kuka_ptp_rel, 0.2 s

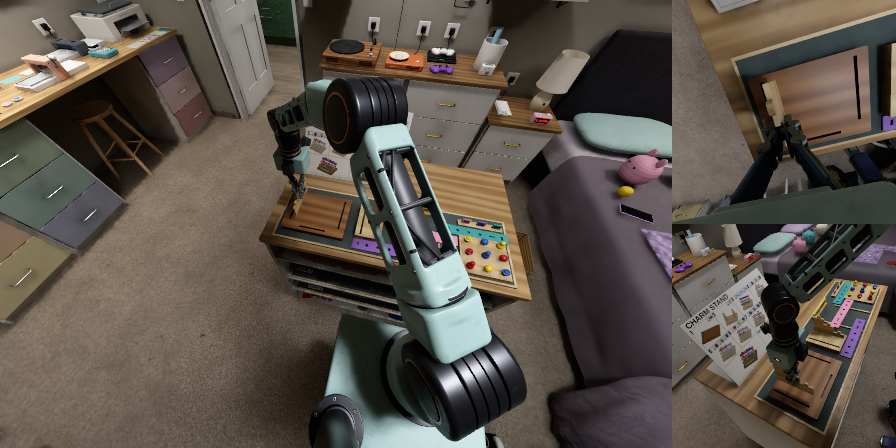R joints -34 56 13 69 -13 58 49, 497 411 116, 0 -1 -100, 0 -100 1, 5. Torso joints 407. Base. Camera -11 152 731, 54 13 -83, 23 -97 0

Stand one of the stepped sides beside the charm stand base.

PTP_REL {A1 -2.03, A2 3.94, A3 -0.29, A4 -5.26, A5 -0.09, A6 1.26, A7 0.93}
GRIP(0.0)
